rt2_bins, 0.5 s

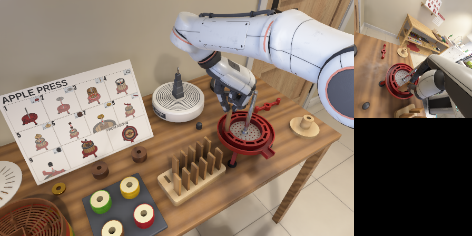R 659 111 191, -1 -2 -100, -22 -98 2, 0, tips 22 54 176, 24 78 178, 9 64 89, -14 61 80, -31 59 72. Base. Camera 95 372 711, 72 -11 -69, -15 -99 0

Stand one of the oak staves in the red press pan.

0 128 128 118 128 128 128 255 128 128 128 128 128 128 128 128 128 128 128 128 128 128 128 128 128 128
